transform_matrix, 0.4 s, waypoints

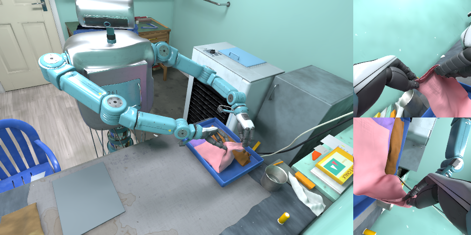R 578 303 164, 82 38 -42, -37 92 12, 0, tips 12 41 124, 23 47 125, 1 51 128. L 620 377 183, 46 -20 -86, -83 23 -50, 0, tips 15 -38 125, 21 -50 125, 4 -48 125. Base. Camera 945 -253 814, -62 46 -64, 53 84 9
right matrix: -0.435 -0.368 0.822 0.578 -0.058 0.922 0.382 0.303 -0.899 0.118 -0.422 0.164; gripper: 0.000; thumb: 0.012 0.041 0.124; index: 0.023 0.047 0.125; middle: 0.001 0.051 0.128
left matrix: -0.298 -0.835 0.463 0.620 -0.953 0.228 -0.201 0.377 0.062 -0.501 -0.863 0.183; gripper: 0.000; thumb: 0.015 -0.038 0.125; index: 0.021 -0.050 0.125; middle: 0.004 -0.048 0.125
base: 0.000 0.000 0.000

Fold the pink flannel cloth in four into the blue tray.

right matrix: -0.426 -0.392 0.816 0.570 -0.100 0.916 0.388 0.306 -0.899 0.084 -0.429 0.161; thumb: 0.017 0.065 0.114; index: 0.019 0.032 0.118; middle: 0.005 0.039 0.121
left matrix: -0.286 -0.823 0.492 0.585 -0.957 0.215 -0.195 0.384 0.055 -0.526 -0.849 0.184; thumb: 0.018 -0.066 0.113; index: 0.019 -0.032 0.117; middle: 0.005 -0.040 0.121
